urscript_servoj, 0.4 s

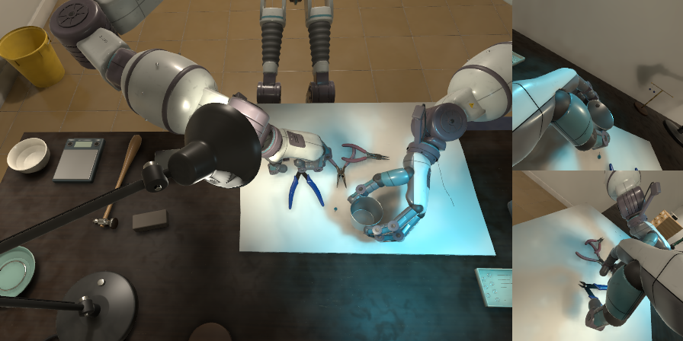R joints 115 42 -83 101 108 -62 -46, 697 -26 45, -1 3 -100, -14 99 3, 33, tips 24 21 137, 24 95 139, 8 54 93. L joints 104 58 -85 112 13 -25 140, 823 107 73, 30 -85 -43, -94 -33 0, 54, tips 22 -20 153, 30 -94 154, 6 -95 153. Torso joints 275. Camera 1100 -86 741, -50 -5 -87, -3 100 -5
servoj([2.0102, 0.7270, -1.4495, 1.7595, 1.8914, -1.0831, -0.7973]) # right
rq_move(184) # right
set_thumb([0.024, 0.021, 0.137]) # right
set_index([0.024, 0.095, 0.139]) # right
set_middle([0.008, 0.054, 0.093]) # right
servoj([1.8203, 1.0152, -1.4902, 1.9486, 0.2308, -0.4397, 2.4521]) # left
rq_move(139) # left
set_thumb([0.022, -0.020, 0.153]) # left
set_index([0.030, -0.094, 0.154]) # left
set_middle([0.006, -0.095, 0.153]) # left
set_torso([0.275])

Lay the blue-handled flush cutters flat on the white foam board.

servoj([2.0598, 0.8694, -1.4534, 1.9102, 1.8695, -1.0472, -0.6369]) # right
rq_move(179) # right
set_thumb([0.021, 0.019, 0.143]) # right
set_index([0.022, 0.099, 0.146]) # right
servoj([1.8318, 0.9137, -1.4934, 1.9209, 0.2227, -0.4647, 2.4697]) # left
rq_move(171) # left
set_thumb([0.022, -0.029, 0.152]) # left
set_index([0.030, -0.086, 0.153]) # left
set_middle([0.006, -0.093, 0.153]) # left
